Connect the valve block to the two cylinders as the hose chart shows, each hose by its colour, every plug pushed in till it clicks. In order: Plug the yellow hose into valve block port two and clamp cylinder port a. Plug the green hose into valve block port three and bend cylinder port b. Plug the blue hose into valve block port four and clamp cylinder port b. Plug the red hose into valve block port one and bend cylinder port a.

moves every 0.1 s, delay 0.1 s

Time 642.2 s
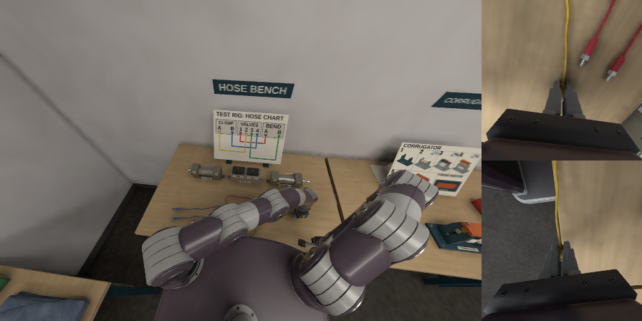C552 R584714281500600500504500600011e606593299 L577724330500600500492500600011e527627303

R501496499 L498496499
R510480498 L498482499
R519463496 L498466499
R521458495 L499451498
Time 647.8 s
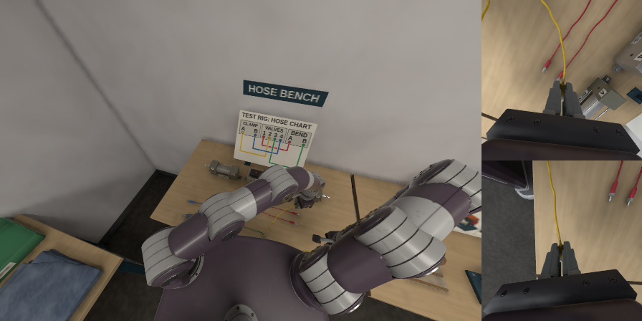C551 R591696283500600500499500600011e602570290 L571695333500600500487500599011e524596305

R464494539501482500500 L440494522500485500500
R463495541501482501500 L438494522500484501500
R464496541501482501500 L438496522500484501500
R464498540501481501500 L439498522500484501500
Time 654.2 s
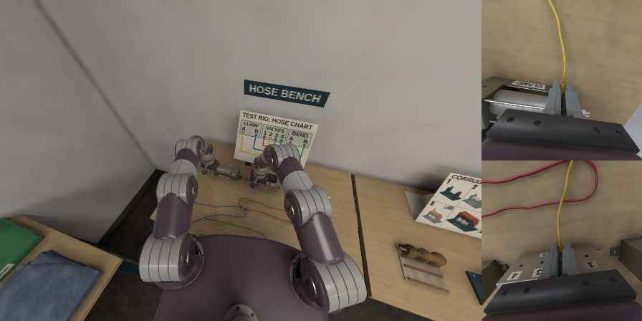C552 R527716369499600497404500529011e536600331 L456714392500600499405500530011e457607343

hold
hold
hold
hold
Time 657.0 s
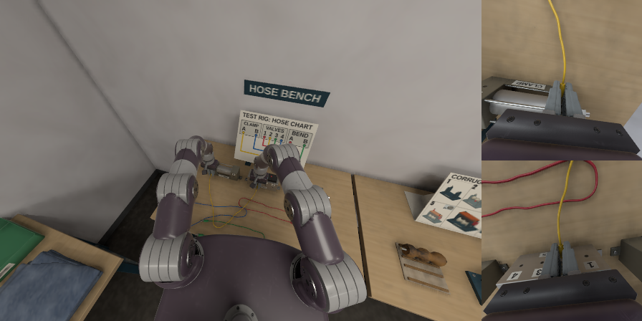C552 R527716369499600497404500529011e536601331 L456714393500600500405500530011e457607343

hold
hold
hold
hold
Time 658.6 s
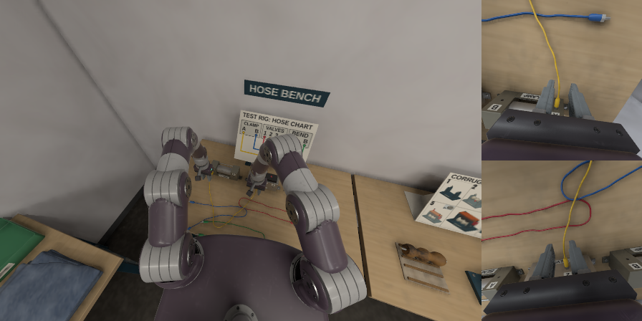C552 R523706355500600500404500530030e531585325 L452705378500600500405500530030e454590339

R500499498
hold
R500499498 L500498498
R500499498
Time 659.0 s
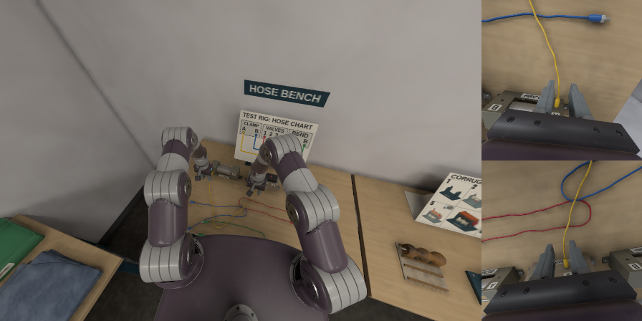C552 R522706355500600500404500530030e531585325 L452705378500600500405500530030e454590339

hold
hold
B499500499
B493504491
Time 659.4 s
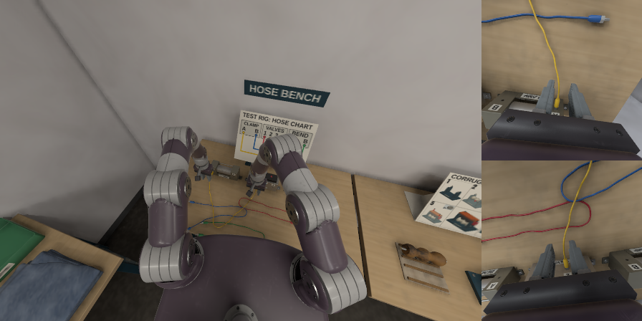C552 R522706354500600500404500529030e531585325 L452705378500600500405500530030e454589339

B481512474
B468520457
B461525448
B460526448
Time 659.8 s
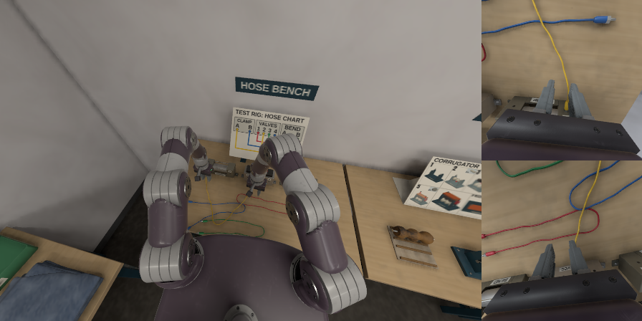C552 R522706353500600500404500529030e530584325 L451705376500600500405500530030e452589338

B466521456
B479513471
hold
hold
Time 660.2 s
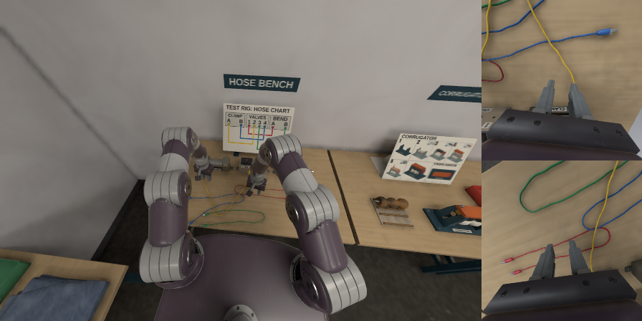C551 R523705356501600501404501530030e533585329 L453705380500600501405500530030e455590342

hold
hold
hold
hold
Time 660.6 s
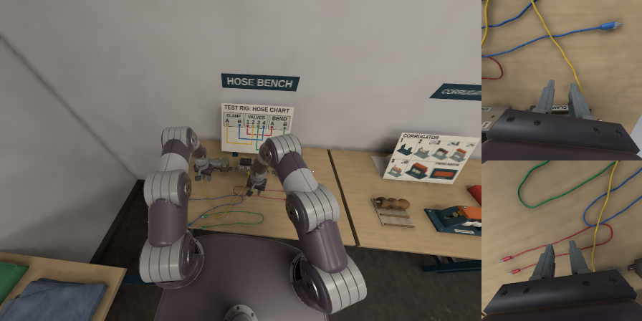C552 R522706354500600500404500530030e530585324 L451705377500600500405500530030e453589338

hold
hold
hold
hold
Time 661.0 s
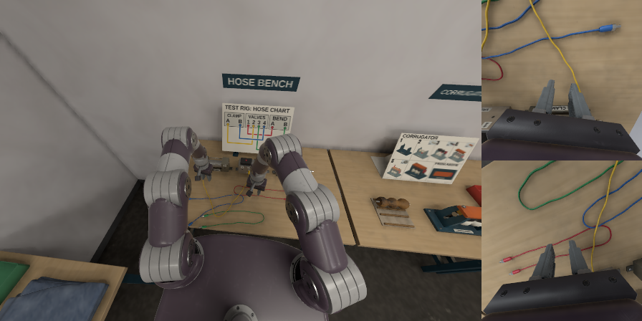C552 R522706354500600500404500530030e531585325 L452705378500600500405500530030e454589339

hold
hold
hold
hold
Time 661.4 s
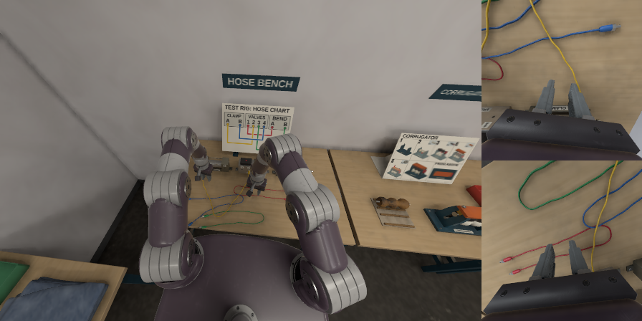C552 R522706354500600500404500529030e531585325 L452705378500600500405500530030e454589339

hold
hold
hold
hold
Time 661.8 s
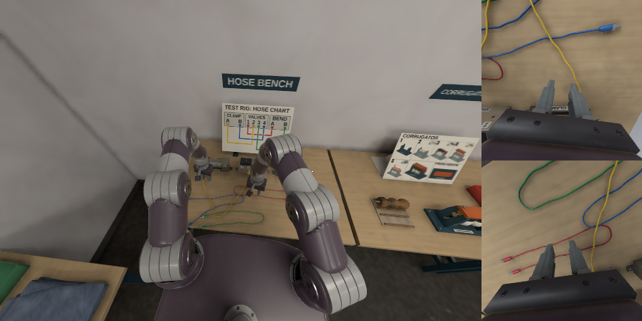C552 R522706354500600500404500530030e531585325 L452705378500600500405500530030e454589339

hold
hold
hold
hold
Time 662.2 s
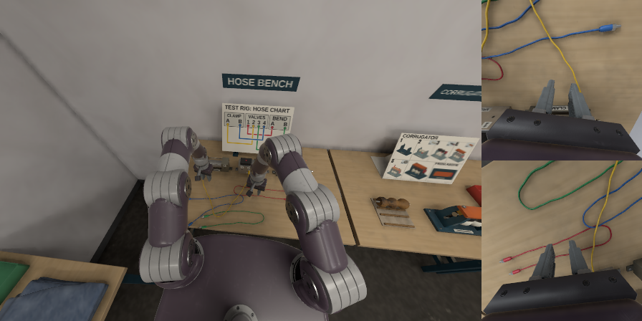C552 R522706354500600500404500530030e531585325 L452705378500600500405500530030e454589339

hold
hold
hold
hold
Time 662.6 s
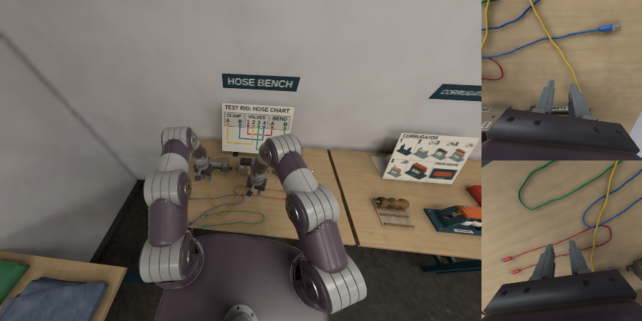C552 R522706354500600500404500530030e531585325 L452705378500600500405500530030e454589339

hold
hold
hold
hold
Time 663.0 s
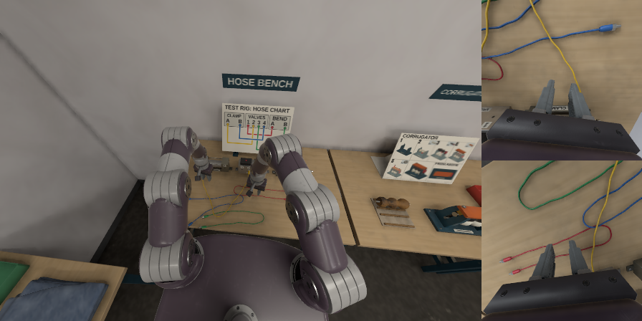C552 R522706354500600500404500530030e531585325 L452705378500600500405500530030e454589339

hold
hold
hold
hold
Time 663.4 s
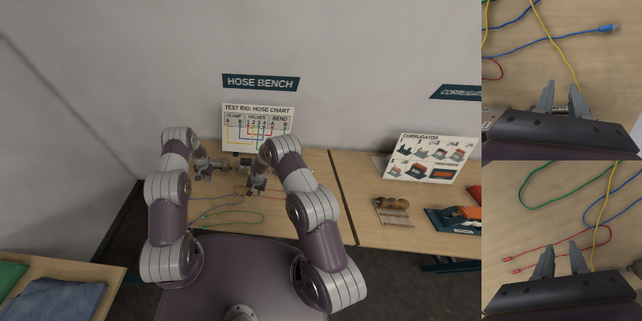C552 R522706354500600500404500530030e531585325 L452705378500600500405500530030e454589339

hold
hold
hold
hold
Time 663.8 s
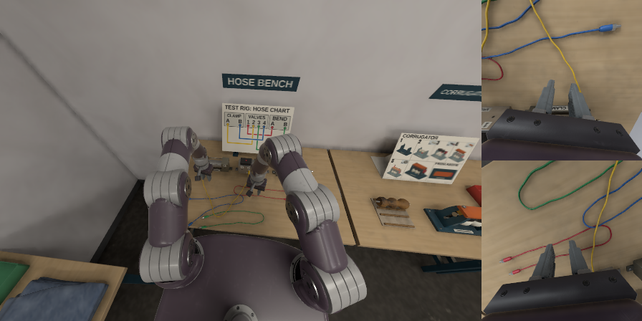C552 R522706354500600500404500530030e531585325 L452705378500600500405500530030e454589339

hold
hold
hold
hold
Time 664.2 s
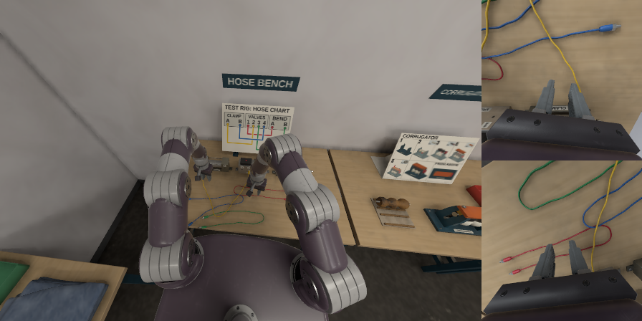C552 R522706354500600500404500530030e531585325 L452705378500600500405500530030e454589339

hold
hold
hold
hold
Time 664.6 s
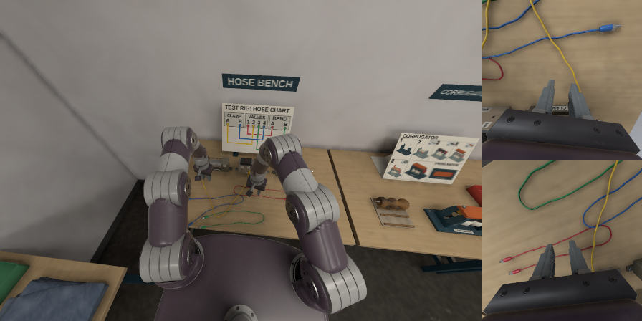C552 R522706354500600500404500530030e531585325 L452705378500600500405500530030e454589339

hold
hold
hold
hold
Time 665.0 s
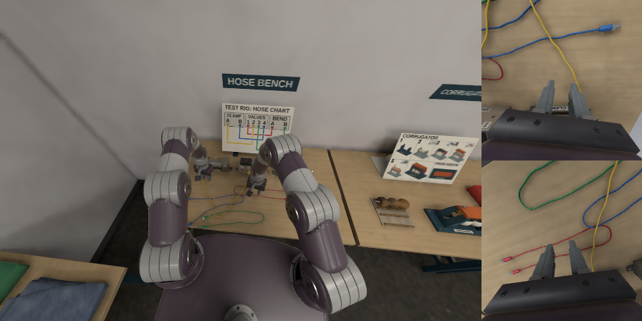C552 R522706354500600500404500530030e531585325 L452705378500600500405500530030e454589339

hold
R487500493500488500500 L492500477500490500500
R472500488500475500500 L484501455500481500500
R461500483500467500500 L480501443500476500500
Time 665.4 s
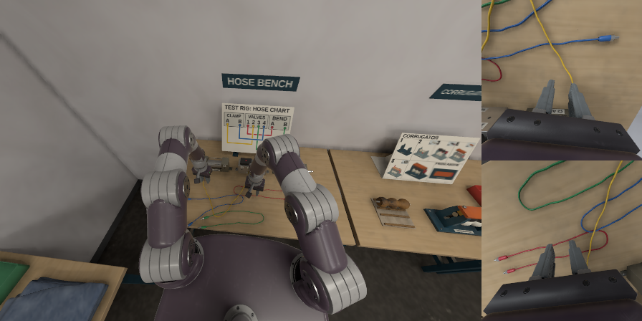C552 R518706352500600500402500517030e529585324 L449706371500600500402500520030e452588337

R456500481500462500500 L478501440500474500500
R454501480500460500500 L478502440500474500500
R454501481500460501500 L480502440499474500500
R455501481500460501500 L480502440499474500500
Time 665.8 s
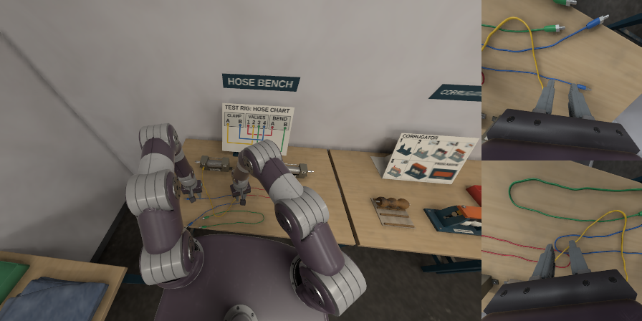C552 R500707345501600500408501462030e517586319 L440707347500600501402500482030e445581332

R455502481500459501500e484503490 L480502440499474500500e468499486
R454503481500459500500e473510483 L480502440500474500500e463502484
R453504480500460500500e472513482 L479502441499474500500
R454506480500460500500e474515483 L481502447499477500500
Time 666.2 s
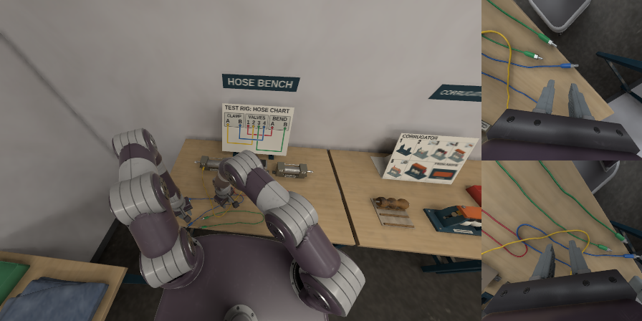C552 R479708338501600500447501415030e504589312 L430708321500600501416501446030e431581325

R454506481500460501500e475517484 L486502456499481501500
R456508482500461501500 L493501474499489501500
R460508483500464501500 L498499491
R469507487500471501500
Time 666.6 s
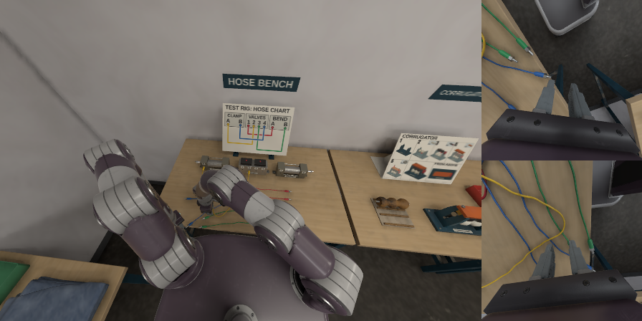C552 R460712330501600500503500400030e494597305 L426709307501600501430501428030e418583316

R478505491500480501500
R489502495500490501500 L501500499
hold
hold
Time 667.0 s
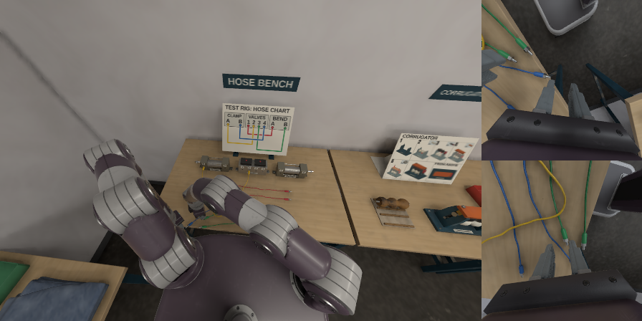C552 R452714327500600500528500404030e489603301 L425709307500600500430500428030e418583315

hold
R501499499
hold
R501499499
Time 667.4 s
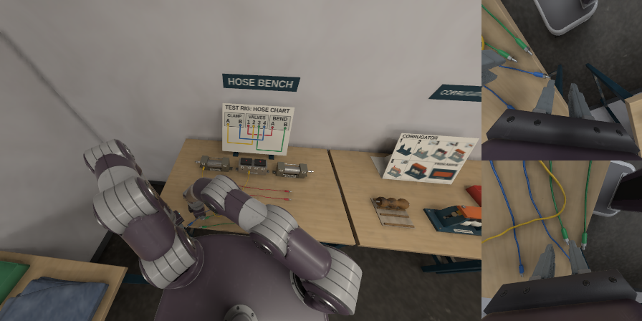C552 R452714327500600500528500404030e489602301 L425709307500600500430500429030e418583315

hold
hold
hold
hold
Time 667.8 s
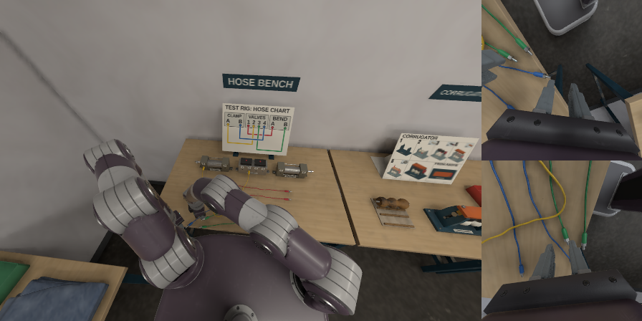C552 R452714327500600500528500404030e489602301 L425709307500600500430500429030e418583315

hold
hold
hold
hold
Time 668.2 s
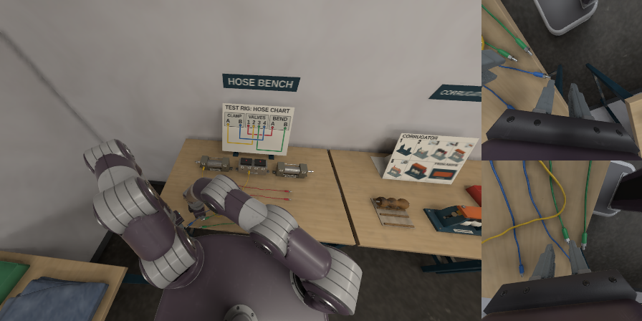C552 R452714327500600500528500404030e489602301 L425709307500600500430500429030e418583315

hold
hold
hold
hold
